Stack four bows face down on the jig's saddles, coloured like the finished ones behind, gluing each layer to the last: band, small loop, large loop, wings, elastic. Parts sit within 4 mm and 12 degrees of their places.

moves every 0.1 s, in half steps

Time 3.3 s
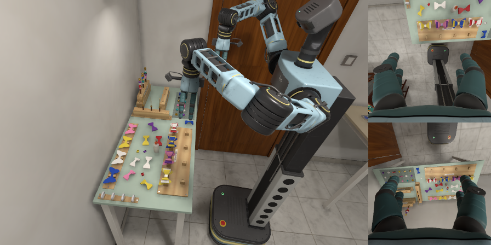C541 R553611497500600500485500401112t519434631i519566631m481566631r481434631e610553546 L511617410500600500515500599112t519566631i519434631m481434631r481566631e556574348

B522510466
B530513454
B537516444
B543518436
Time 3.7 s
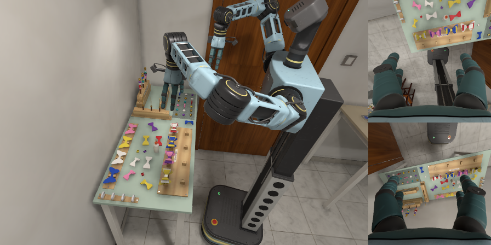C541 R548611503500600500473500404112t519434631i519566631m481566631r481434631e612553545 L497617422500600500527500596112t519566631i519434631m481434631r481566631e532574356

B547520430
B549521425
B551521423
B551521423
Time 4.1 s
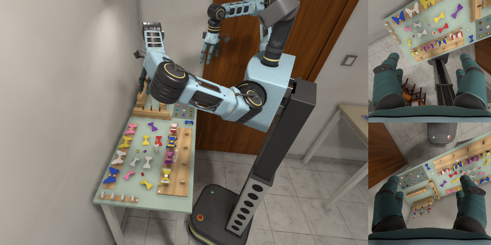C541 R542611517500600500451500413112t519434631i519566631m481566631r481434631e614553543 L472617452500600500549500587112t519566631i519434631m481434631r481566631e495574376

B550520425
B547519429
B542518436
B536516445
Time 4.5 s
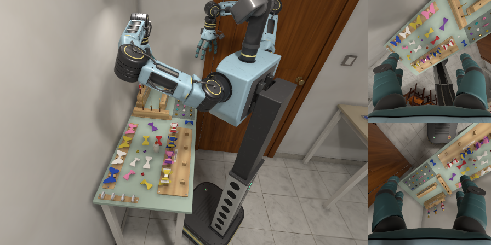C541 R539611531500600500434500425112t519434631i519566631m481566631r481434631e616553541 L457618481500600500566500575112t519566631i519434631m481434631r481566631e464574402

B529513456
B521509467
B513506479
hold
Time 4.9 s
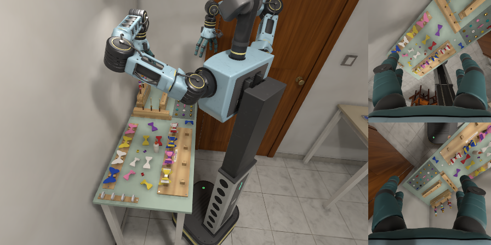C541 R539611537500600500428500431112t519434631i519566631m481566631r481434631e617553540 L454617494500600500572500569112t519566631i519434631m481434631r481566631e451574417

hold
hold
hold
hold
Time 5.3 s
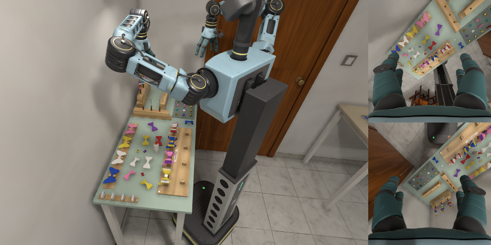C541 R540611536500600500428500431112t519434631i519566631m481566631r481434631e617553540 L455617493500600500572500569112t519566631i519434631m481434631r481566631e451574417

hold
hold
hold
hold
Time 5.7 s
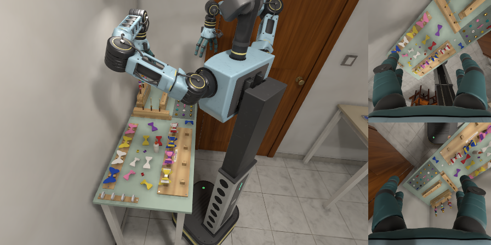C541 R539611537500600500428500431112t519434631i519566631m481566631r481434631e616553540 L454617494500600500572500569112t519566631i519434631m481434631r481566631e451574418

L504498496
L500506500502500500500
L493522509506502497500
L486546518512506497500
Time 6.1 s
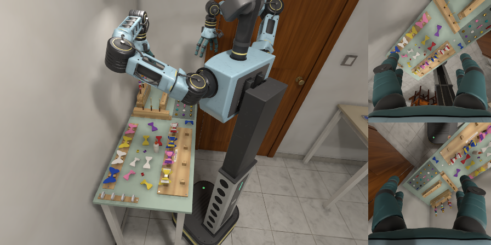C541 R540611536500600500428500431112t519434631i519566631m481566631r481434631e616553540 L454619494501600501573498569112t519566631i519434631m481434631r481566631e451574417

L479572525520508496500
L473598529528510495500e478568484
L469622532534512494500e477584474
L465644532540516496500e478600466
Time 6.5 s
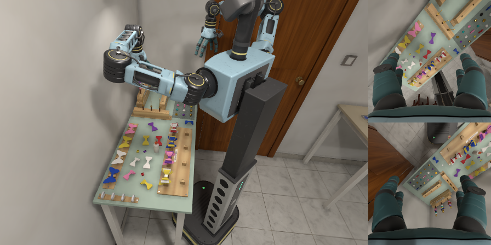C541 R540611536500600500428500431112t519434631i519566631m481566631r481434631e616553540 L449635500505599516576486563112t519566631i519434631m481434631r481566631e448583415

L464660524546518501500e484602449
Re494500501 L465670514551520506500e493608434
L469676495554520512500e501606423
L477674474556522518500e514606408
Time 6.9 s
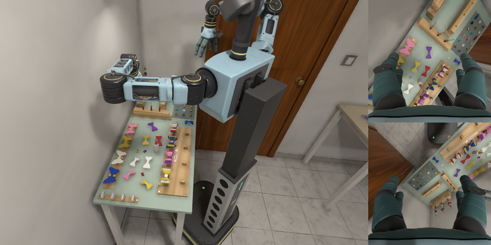C541 R540611536500600500428500431112t519434631i519566631m481566631r481434631e616553540 L443663503505591541583473549112t519566631i519434631m481434631r481566631e446600406

L488668451555526526500e525594399
L504654427554530532500e536578389
L522634409552532536500e542556391
L536612395555532538500e546534392
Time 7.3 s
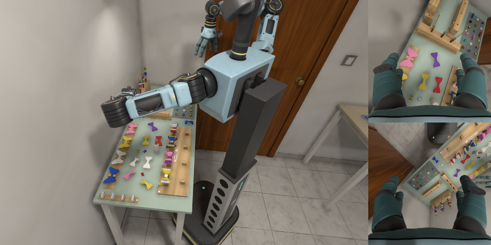C541 R540611536500600500428500431112t519434631i519566631m481566631r481434631e616553540 L443688493500576565594477526112t519566631i519434631m481434631r481566631e450614390

L551586384556530536500e549516400
L566560374556528532500e548500408
R502500500 L584532368553530526500e543486421
L598508366549532523500e539474431
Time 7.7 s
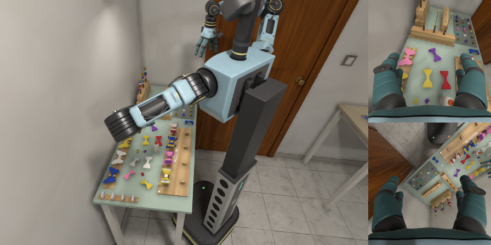C541 R540611536500600500428500431112t519434631i519566631m481566631r481434631e616553540 L453697473501552585599490505112t519566631i519434631m481434631r481566631e458615374

L610488371546534517500
L611472377544534511500
L606460387539532508500
L593456401534528502500
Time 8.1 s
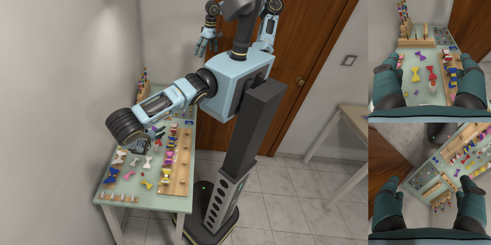C541 R539611536500600500428500431112t519434631i519566631m481566631r481434631e616553540 L471692453514532594599498486112t519566631i519434631m481434631r481566631e463609365

L579456417528524501500
L563462434522518498500
L543472455516514498500
L525482475
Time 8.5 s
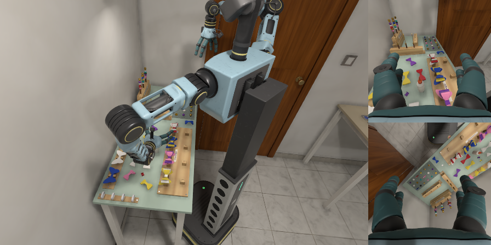C541 R539611536500600500428500431112t519434631i519566631m481566631r481434631e616553540 L481686443523521595597500476112t519566631i519434631m481434631r481566631e464604363

hold
L506496497
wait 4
L504500500
L504498500
hold
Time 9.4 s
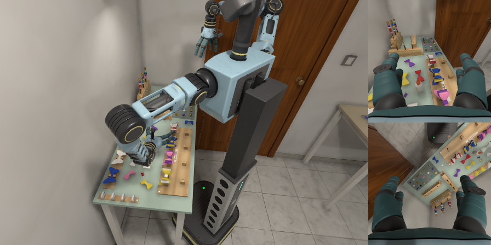C541 R539611536500600500428500431112t519434631i519566631m481566631r481434631e616553540 L481686442525519595597500475112t519566631i519434631m481434631r481566631e464604363

L504498500
hold
hold
Rt500507500i500493500m500493500r500507500 L496512500t500493500i500507500m500507500r500493500
Rt500512500i500488500m500488500r500512500 L490524503t500488500i500512500m500512500r500488500
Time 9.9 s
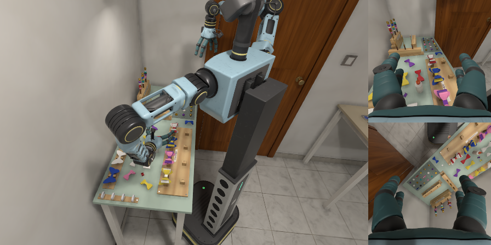C541 R539611536500600500428500431112t519436631i519565631m481565631r481435631e616553540 L481686442524519595597500475112t519565631i519435631m481435631r481565631e464604363

Rt500511500 L482536504t500488500i500512500m500512500r500488500
Rt500511499i500489499m500489499r500511499 L480540504t500489500i500511500m500511500r500489500
Rt500511500i500489500m500489500r500511500 L478542504t500489500i500511500m500511500r500489500
Rt500511500i500489500m500489500r500511500 L480542504t500489500i500511500m500511500r500489500
